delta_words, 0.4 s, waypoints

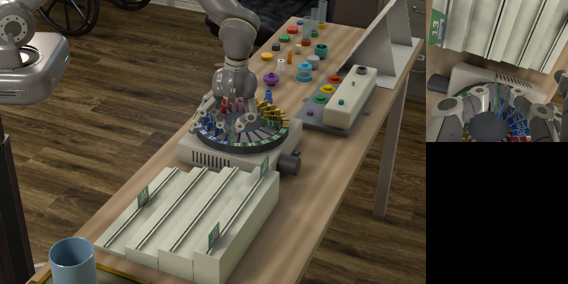R 46 924 1521, -6 100 1, -98 -6 17, 0, tips 0 -12 175, 30 96 176, 0 9 178, -30 94 176. Base. Camera 1104, 0 54 84, 100 0 0

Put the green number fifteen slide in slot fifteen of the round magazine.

R right 21 down 11 away 54 tipaway 1 ccw 2 tipleft 1t500511495i500500500m500482491r500500500 B500500500
